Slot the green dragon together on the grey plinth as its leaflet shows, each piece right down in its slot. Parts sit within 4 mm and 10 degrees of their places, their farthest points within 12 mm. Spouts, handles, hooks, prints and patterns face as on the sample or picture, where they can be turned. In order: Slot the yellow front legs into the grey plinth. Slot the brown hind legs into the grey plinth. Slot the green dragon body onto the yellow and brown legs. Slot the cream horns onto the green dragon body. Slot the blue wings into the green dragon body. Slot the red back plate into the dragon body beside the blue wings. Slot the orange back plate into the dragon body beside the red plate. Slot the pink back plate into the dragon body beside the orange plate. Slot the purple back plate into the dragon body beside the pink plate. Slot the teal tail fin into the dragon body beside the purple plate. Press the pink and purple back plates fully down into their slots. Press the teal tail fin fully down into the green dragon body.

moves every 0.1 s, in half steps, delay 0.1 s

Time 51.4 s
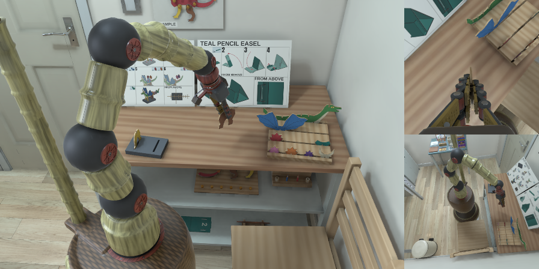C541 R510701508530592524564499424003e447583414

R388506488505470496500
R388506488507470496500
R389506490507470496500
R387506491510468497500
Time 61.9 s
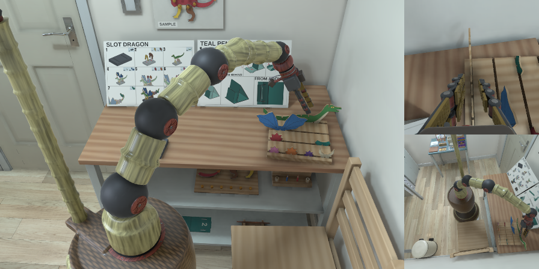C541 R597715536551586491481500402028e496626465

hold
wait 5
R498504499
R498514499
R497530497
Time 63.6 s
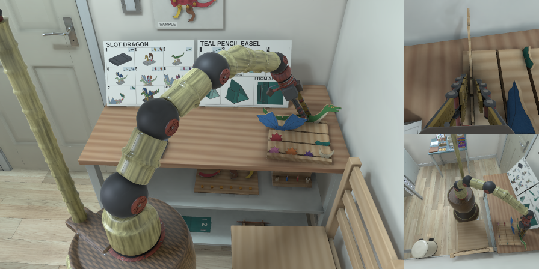C541 R596727536550586490481500402012e497631467

hold
hold
R499486498
R499474498
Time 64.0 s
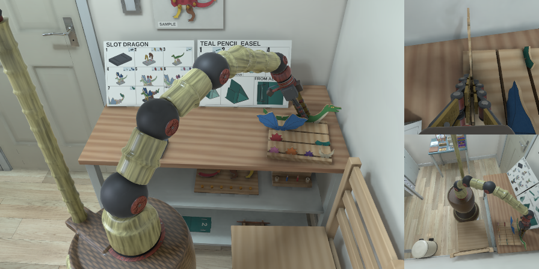C541 R596727536550586490481500402003e497631467

R497456497
R495442497
R489420497500494500500
R477406494500488500500
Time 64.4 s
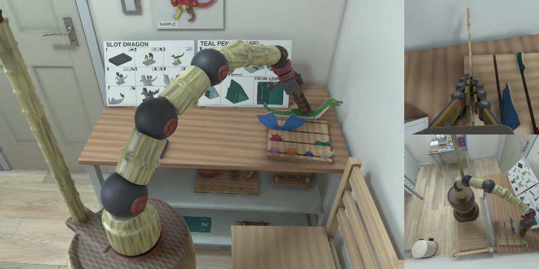C541 R596717536551586491482500402003e496627466

R460402491500480500500
R445406489501472502500
R436420487499466502500
R432438488499464504500
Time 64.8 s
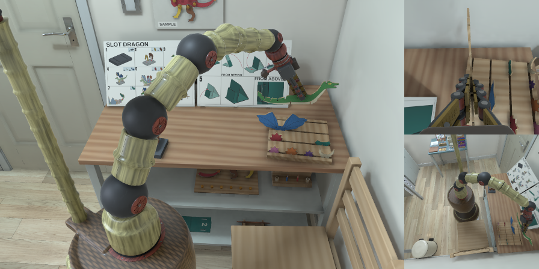C541 R585695534552586502503501400003e485607454

R430456487497464505500
R432464488498462507500
R432472486498462507500
R431476484498462507500
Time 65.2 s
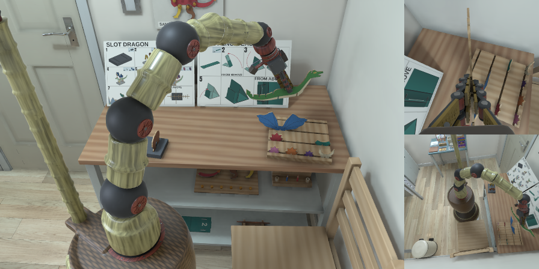C541 R572688532547587513527500404003e477598446

R431482484498462507500
R432484486498462507500
R432488486496464507500
R432490486496464507500
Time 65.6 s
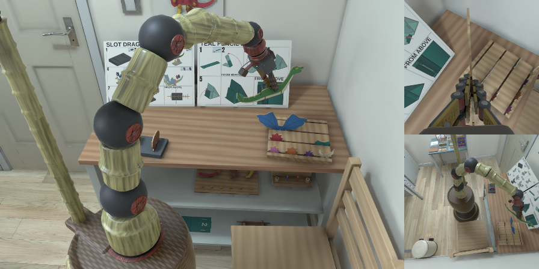C541 R555685529538589524555499416003e467589434

R432494486496462507500
R432496486496462507500
R431498484493462506500
R431500484495462505500
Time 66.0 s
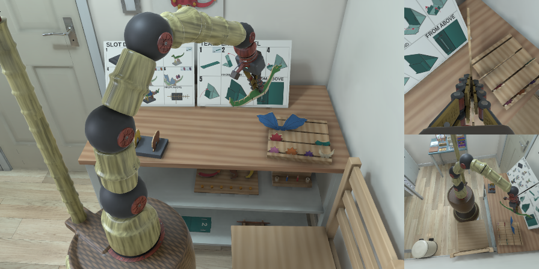C541 R541684526527591530576499435003e461585428

R432502486495462505500
R430502487495462504500
R429502485497462503500
R429504485497462503500
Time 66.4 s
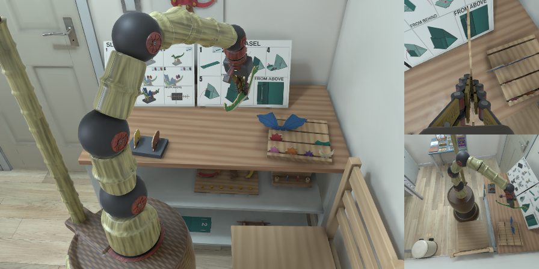C541 R526685524516593533591499458003e456582422

R431504484499462502500
R431506484499460502500
R431506484501460502500
R432506486501462502500
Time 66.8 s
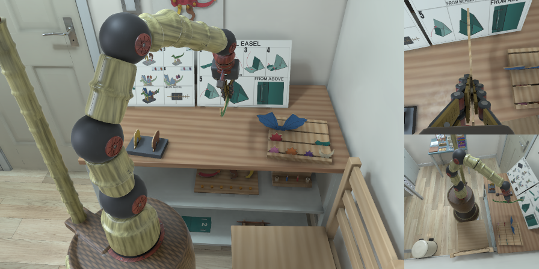C541 R511687521506593536599499486003e451581417

R431508484501462502500
R431508484502462501500
R431506484504462501500
R431506484504462501500
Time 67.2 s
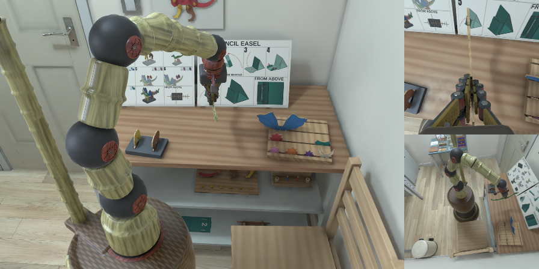C541 R496689518496593538599499514003e447581412

R433504484505462503500
R431506484505462505500
R433506484505462505500
R433506484505462503500
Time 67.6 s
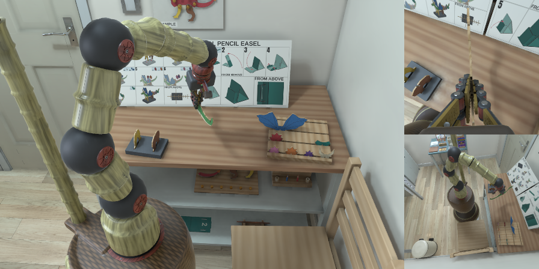C541 R481691515484591538591499541003e444581409

R433506484505462505500
R431506484505462505500
R431506484505462505500
R431506484504462505500
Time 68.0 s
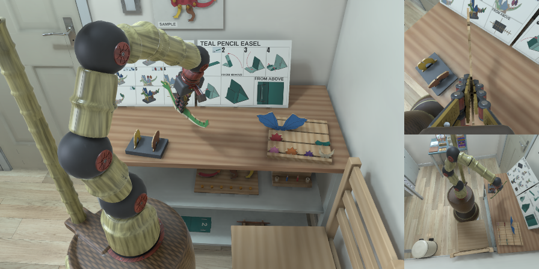C541 R468693513473589536579499562003e443581407

R433504484504464505500
R435504483504464505500
R437506485504464505500
R440508486502466506500
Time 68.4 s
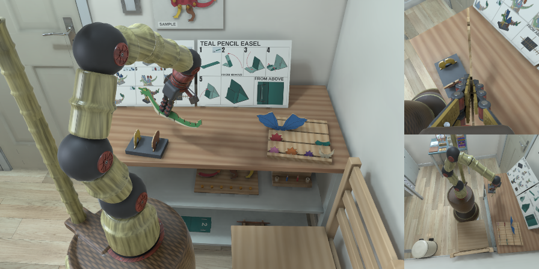C541 R452695509460587528556499583003e442582408

R444508485501468504500
R446508486501470504500
R450510485501472504500
R454512486501474502500
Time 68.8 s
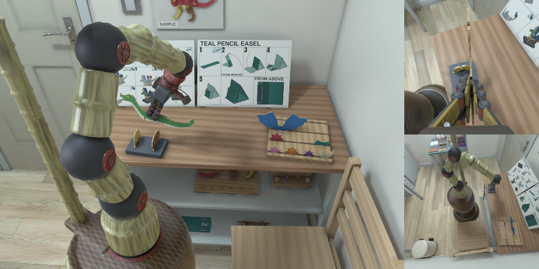C541 R440698507453586519536500593003e442583410

R459516489501478502500
R466520491501482502500
R481520493501488502500
R495514495
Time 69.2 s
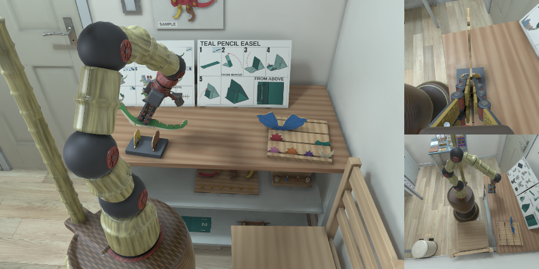C541 R433702506450586512524500597003e442584413

hold
hold
hold
R499498498
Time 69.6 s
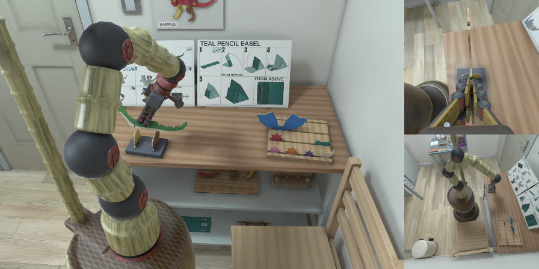C541 R433703505450586512523500597003e442584415

hold
hold
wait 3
R501506496
R501514496
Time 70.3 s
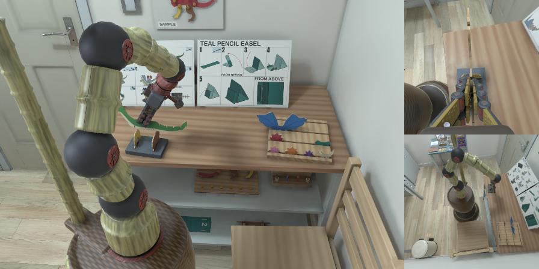C541 R433703505450586512523500597003e442585415

R501518496
R501514498
R501512498
R501510498
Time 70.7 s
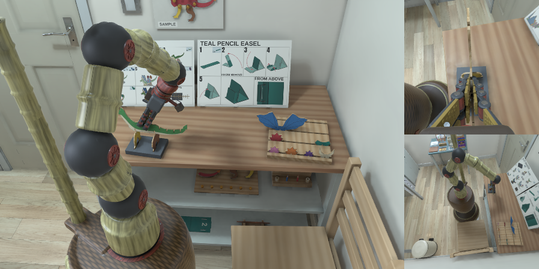C541 R433707505450586512523500597003e443585417

R499508498
R499508496
R499510496
R501510496
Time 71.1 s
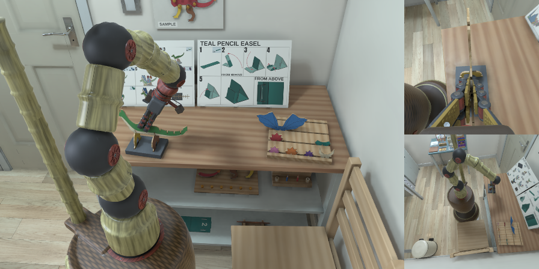C541 R433710505450586512523499597003e443586418

R501510496
R501508496
hold
hold
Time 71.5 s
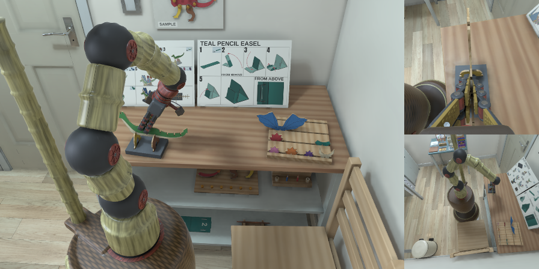C541 R433712505450586512523499597003e444587419

R499502496
R499504496
R497506497498500501500
R498506499
R498502499498500501500
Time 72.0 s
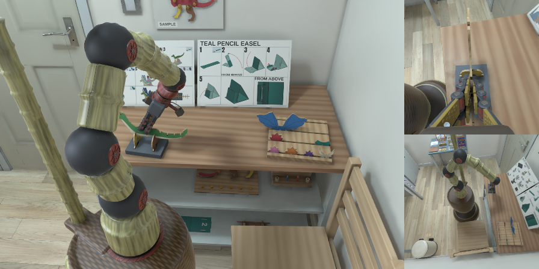C541 R432712505450586512523500597003e444587419

R499500498
hold
hold
R501502498
R501504498
